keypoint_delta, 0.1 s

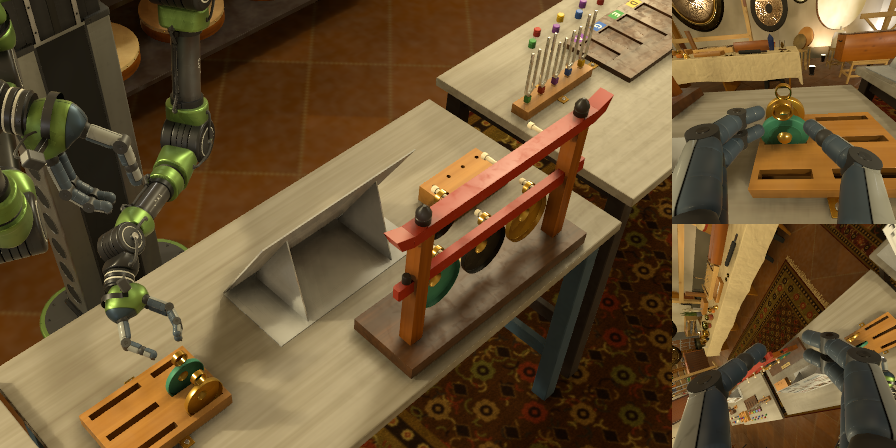R -283 877 899, 65 74 -19, -76 64 -10, 40, tips 0 -28 145, 12 28 147, -12 29 146. L -321 1471 1084, 69 21 -69, -72 16 -67, 42, tips 0 30 146, 12 -29 147, -12 -29 147. Base. Camera 1587, 1 72 69, 100 -1 0

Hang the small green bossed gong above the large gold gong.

R500500500504497500497503499t500500500i500500500m500500500 L513504486497500498504499504t500500500i500500500m500500500 B500500500
